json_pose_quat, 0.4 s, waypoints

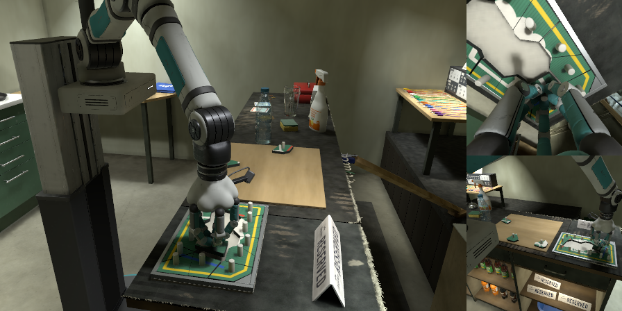R 499 -466 53, 0 0 -100, -16 -99 0, 7, tips 0 -11 145, 10 -3 146, 7 10 145, -7 10 145, -11 -4 145. Base. Camera 614 -1094 505, -11 92 -38, 99 12 0
{"arm": {"position": [0.499, -0.466, 0.053], "rotation": [0.000, 0.997, -0.081, -0.001], "gripper": 0.007, "thumb": [0.000, -0.011, 0.145], "index": [0.010, -0.003, 0.146], "middle": [0.007, 0.010, 0.145], "ring": [-0.007, 0.010, 0.145], "little": [-0.011, -0.004, 0.145]}, "base": [0.000, 0.000, 0.000]}

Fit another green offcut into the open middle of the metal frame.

{"arm": {"position": [0.498, -0.466, 0.043], "rotation": [0.000, 0.996, -0.086, -0.002], "gripper": 0.000, "thumb": [0.000, 0.000, 0.138], "index": [-0.007, 0.003, 0.135], "middle": [-0.002, -0.002, 0.136], "ring": [0.003, -0.004, 0.134], "little": [0.005, 0.001, 0.135]}}
